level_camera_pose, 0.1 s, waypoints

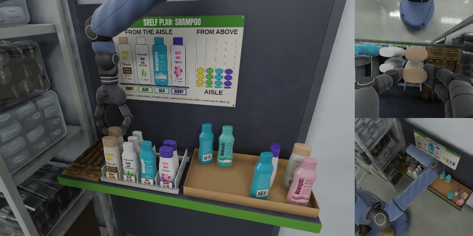R -249 401 719, -2 99 -11, -97 1 24, 41, tips 0 -32 176, 15 30 178, -15 31 178. Base. Camera 605, -1 45 90, 100 2 0
R438600430498599489403501524041t500500500i500500500m500500500 B500500500

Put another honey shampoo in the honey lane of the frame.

R438602429498599488403501524026t500529489i500477492m500475492
